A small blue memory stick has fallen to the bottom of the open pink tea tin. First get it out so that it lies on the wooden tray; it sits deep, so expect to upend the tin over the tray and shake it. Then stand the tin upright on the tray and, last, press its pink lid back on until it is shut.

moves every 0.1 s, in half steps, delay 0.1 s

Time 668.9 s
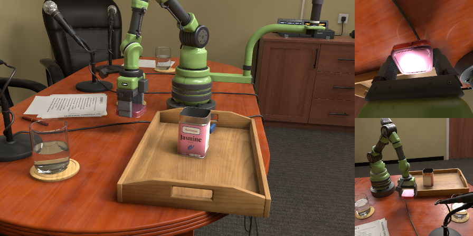C520 R468591508499600500528500596081

R525468473501500498500
R536456460
R552444446503500499500
R564436436503502499500
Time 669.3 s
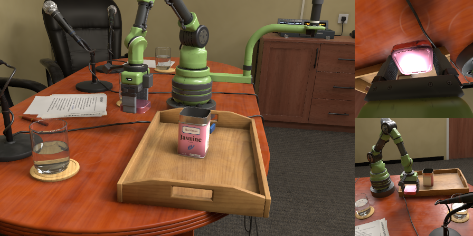C520 R473584501499600501528499596081

R573434432502502496500
R577436429
R582444428
R588452426
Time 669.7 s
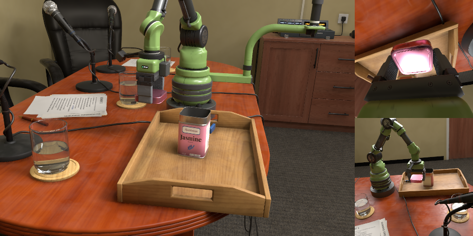C520 R489571487500600502528498596081

R590462425499500502500
R591472428
R586488434501502503500
R574502444501500503500
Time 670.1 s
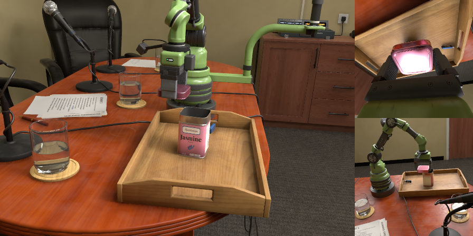C520 R503567476498600502529498596081

R556516457
R537524472499500502500
R521524486
R510520494
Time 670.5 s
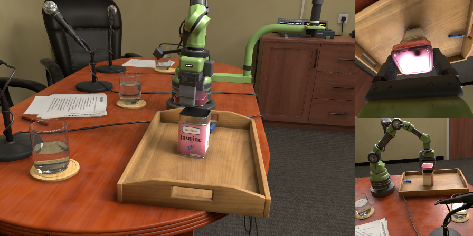C520 R511570470497600503529498596081

hold
hold
hold
hold
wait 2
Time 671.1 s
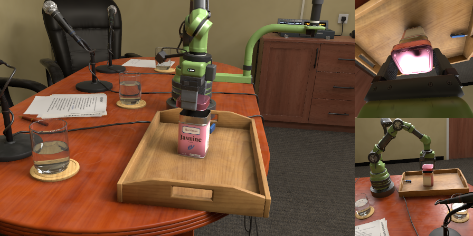C520 R512571470497600503529499596081

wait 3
R503500499
R506500501
R509500500498500499500
R509500500
R507500499
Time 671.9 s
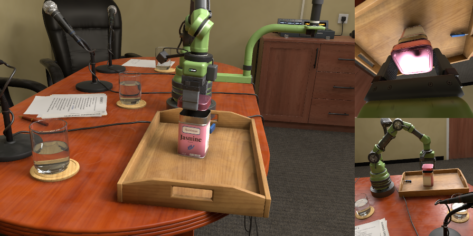C520 R513572470497600502529499596081

hold
hold
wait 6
R500504500
R500510500501500498500
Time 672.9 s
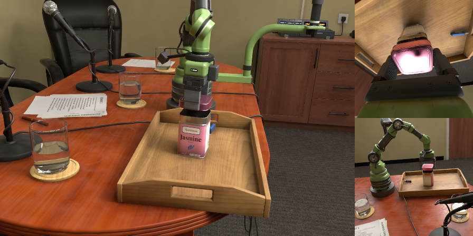C520 R513572470497600502529499596081

R499520502499500497500
R499524502
R499524502
R500520500
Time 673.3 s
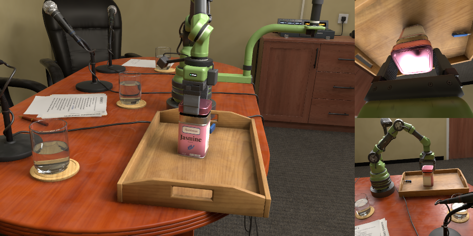C520 R513575470498600501529499596081

R500516500
R500512500
hold
hold
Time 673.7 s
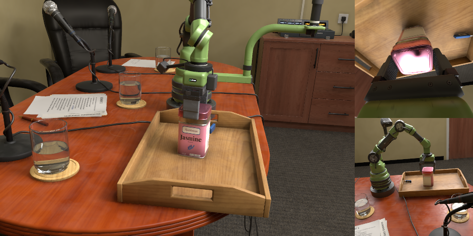C520 R513578470498600501529499596081

hold
R500508500
R500514500
R500520500
R500520500
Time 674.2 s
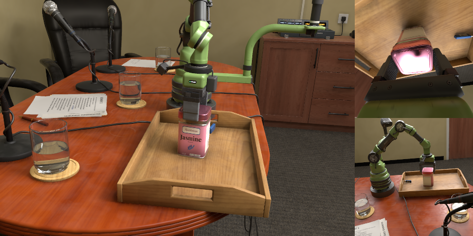C520 R513580470498600501529499596081

R500520500
R502524501
hold
R500500500
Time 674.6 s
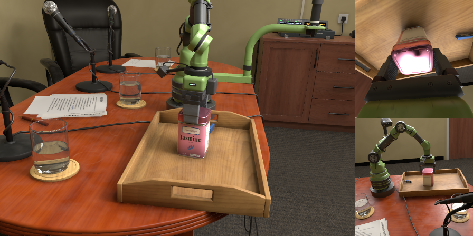C520 R513581470498600501528499596081

hold
hold
hold
hold
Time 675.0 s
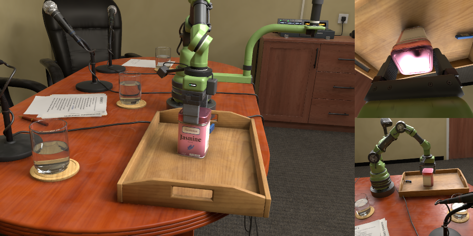C520 R513581470498600501529499596081

R500494500
R500490500
R500486500
R500486500
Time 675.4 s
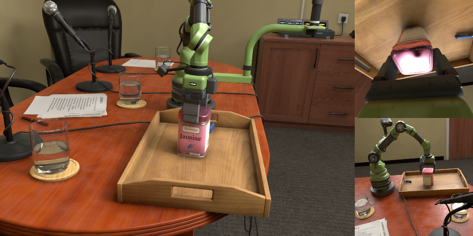C520 R513579470498600501529499596081

hold
hold
R500498500
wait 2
R500502500
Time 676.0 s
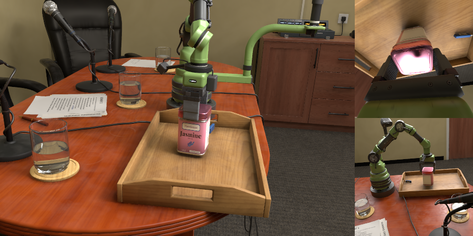C520 R513578470498600501529499596081

R500504500
R500508500
R500512500
R500512500
R500508500500500500513
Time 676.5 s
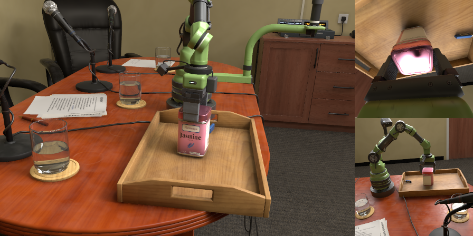C520 R513580470498600501529499596081

hold
hold
hold
hold
R500492500
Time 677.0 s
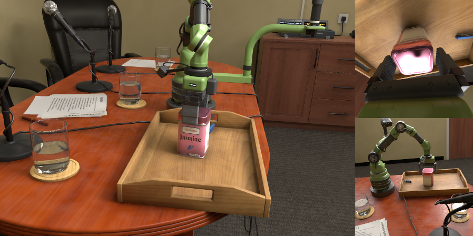C520 R513581470498600501529499596094

R499478502
R500456504
R500436509
R500420518
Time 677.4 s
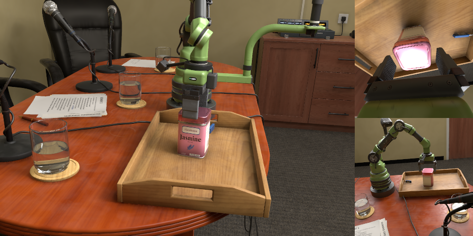C520 R513572471498600501529500596094

R502416523
R502430523
R500450518
R499474511
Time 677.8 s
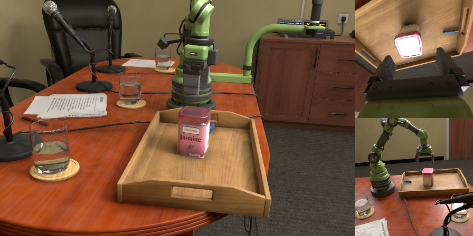C520 R513560475498600501529500596094

hold
hold
hold
hold
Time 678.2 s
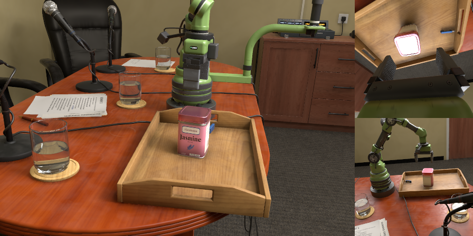C520 R513559475498600501529499596094

hold
hold
hold
hold
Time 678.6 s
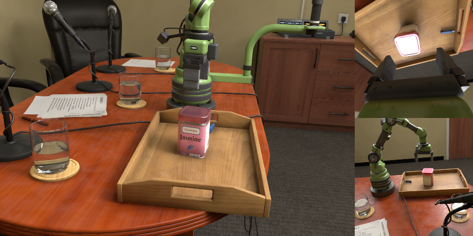C520 R513559475498600501529499596094

hold
hold
hold
hold
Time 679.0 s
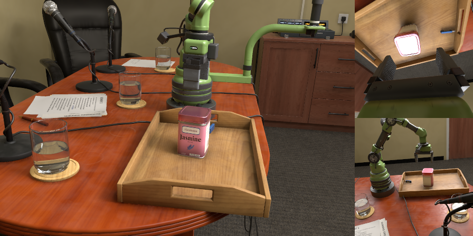C520 R513559475498600501529499596094

done
